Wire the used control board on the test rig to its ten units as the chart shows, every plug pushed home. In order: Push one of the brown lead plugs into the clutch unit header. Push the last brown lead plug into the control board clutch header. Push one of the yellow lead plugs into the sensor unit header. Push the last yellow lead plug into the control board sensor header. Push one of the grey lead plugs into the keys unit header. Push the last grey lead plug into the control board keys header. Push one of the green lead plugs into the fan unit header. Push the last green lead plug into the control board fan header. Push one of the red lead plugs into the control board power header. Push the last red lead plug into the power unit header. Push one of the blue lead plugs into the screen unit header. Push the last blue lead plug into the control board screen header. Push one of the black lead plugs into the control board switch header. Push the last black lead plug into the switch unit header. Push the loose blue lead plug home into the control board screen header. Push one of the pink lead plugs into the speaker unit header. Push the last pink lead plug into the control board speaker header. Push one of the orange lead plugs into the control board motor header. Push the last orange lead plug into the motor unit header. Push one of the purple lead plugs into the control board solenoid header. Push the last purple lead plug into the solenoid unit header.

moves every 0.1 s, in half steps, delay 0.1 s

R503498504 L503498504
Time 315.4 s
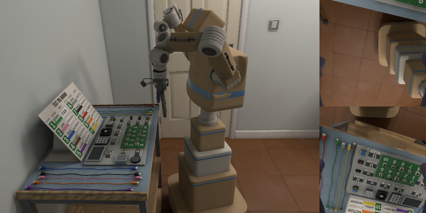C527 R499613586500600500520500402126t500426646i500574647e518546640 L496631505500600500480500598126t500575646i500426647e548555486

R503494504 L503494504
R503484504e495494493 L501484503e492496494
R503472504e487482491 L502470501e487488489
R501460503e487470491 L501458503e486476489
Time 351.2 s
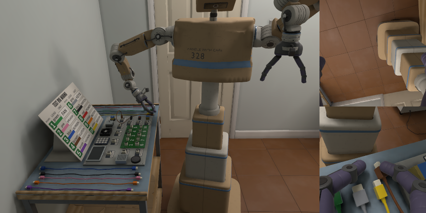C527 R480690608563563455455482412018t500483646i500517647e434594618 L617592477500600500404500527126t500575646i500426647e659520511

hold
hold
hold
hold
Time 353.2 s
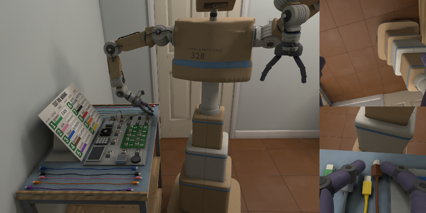C527 R478690606577564498498500400020t500482646i500518647e429585611 L617592477500600500404500527126t500575646i500426647e659520511

R502510501
R504510502
R504510502
R502496501
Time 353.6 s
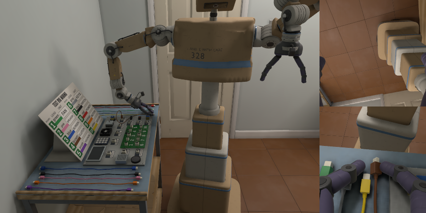C527 R478692605577564499499500400019t500482646i500517646e429587609 L617592477500600500404500527126t500575646i500426647e659520511

hold
hold
hold
hold
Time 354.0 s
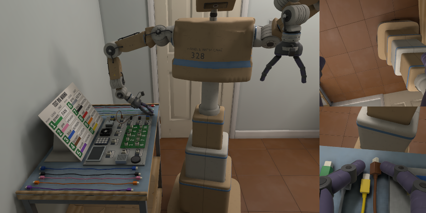C527 R478691605576564499499500400019t500482646i500518646e429586609 L617592477500600500404500527126t500575646i500426647e659520511

hold
R507500508
R511500514
R513500520
R513498520
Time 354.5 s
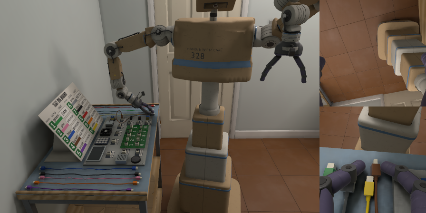C527 R479692607577564499499500400020t500482646i500519647e429587610 L617592477500600500404500527126t500575646i500426647e659520511

R513496520
R513496520
R508496511
R501494503
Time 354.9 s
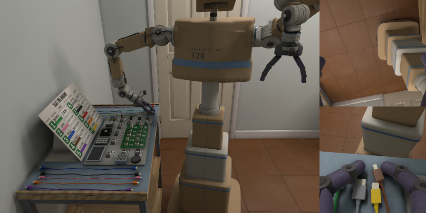C527 R481692611577564499499500400020t500482646i500519647e430587611 L617592477500600500404500527126t500575646i500426647e659520511

R500494500
hold
hold
hold
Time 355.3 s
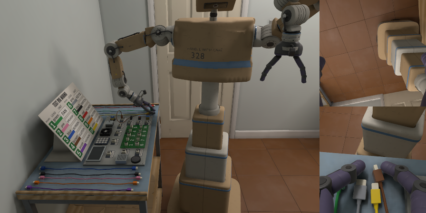C527 R481691611576564499499500400020t500482646i500518647e430586611 L617592477500600500404500527126t500575646i500426647e659520511

R497500496501480494500t500502499i500498499
R491502491503462486500t500501500i500499500
R486504484503456484500i500499500
R486504484502462487500
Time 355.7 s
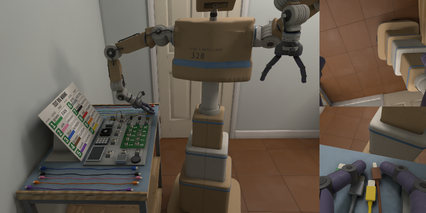C527 R480692610579560512515500401018t500483646i500517646e430589607 L617592477500600500404500527126t500575646i500426647e659520511

R492506489502476492500
R499508497
hold
hold
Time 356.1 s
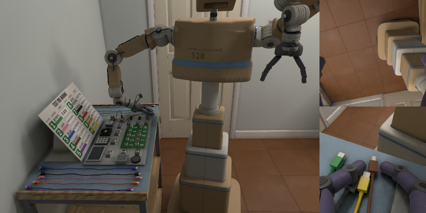C527 R478693609580555524529500404017t500483646i500517647e431595598 L617592477500600500404500527126t500575646i500426647e659520511

Rt500499500
Rt500498500
hold
hold
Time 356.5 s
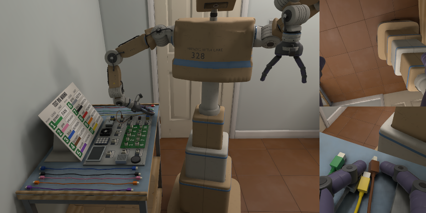C527 R478693609580555525529501404017t500483646i500517646e431595597 L617592477500600500404500527126t500575646i500426647e659520511

hold
Rt500498501
Rt500500501i500498500
Rt500503501i500495500
Rt500504500
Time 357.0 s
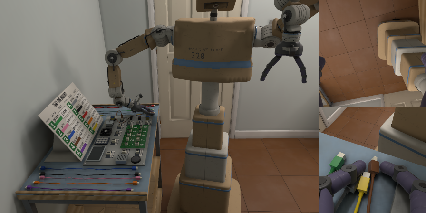C527 R478693608580555525529501404017t500483646i500517647e431595597 L617592477500600500404500527126t500575646i500426647e659520511

Rt500505500i500495500
Rt500505500i500499500
Rt500503500
Rt500509496i500486494
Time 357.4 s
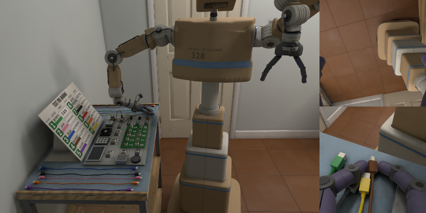C527 R478693609580555525529501404011t500486647i500514647e431595597 L617592477500600500404500527126t500575646i500426647e659520511

Rt500520489i500468482
Rt500530481i500457469
Rt500530481i500458470
Ri500459471
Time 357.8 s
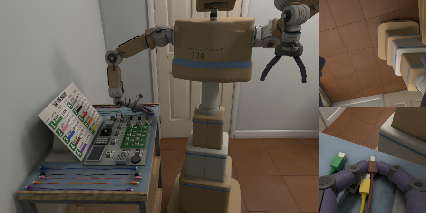C527 R478693609580555525529501404006t500488645i500511645e431595597 L617592477500600500404500527126t500575646i500426647e659520511

R499486497499498502500
R496466494498496504500
R495442487496486509500t500528482i500460472
R491426478493472514500t500527484i500461474
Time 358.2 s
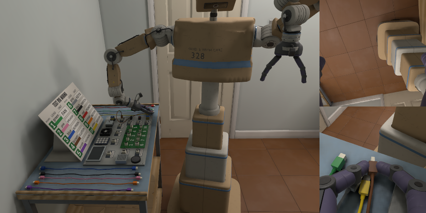C527 R477689608578557526531501405005t500489645i500511645e429589599 L617592477500600500404500527126t500575646i500426647e659520511

R476424472490458520500t500529482i500459471
R457432470487450522500
R443450475484446523500
R435466479482444523500
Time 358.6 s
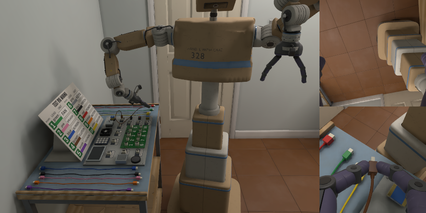C527 R472676603562569539554499416005t500489645i500511645e427579602 L617592477500600500404500527126t500575646i500426647e659520511

R435476484481444522500
R435482486479446521500
R439486488476446517500
R441486489475446515500
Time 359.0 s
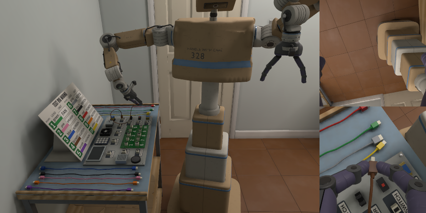C527 R457671599533583546582499442005t500489645i500511645e427575603 L617592477500600500404500527126t500575646i500426647e659520511

R441486489471444513500
R444486492471446510500
R444486492470446507500
R444486492471448506500
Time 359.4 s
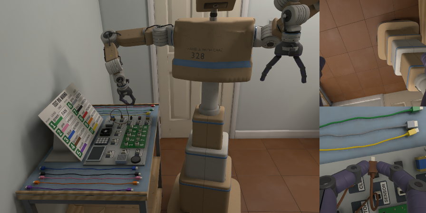C527 R444669596509593536598499478005t500489645i500511645e427572611 L617592477500600500404500527126t500575646i500426647e659520511

R444488491470448501500
R445488489470448498500
R452486479469446496500
R466486465470446494500
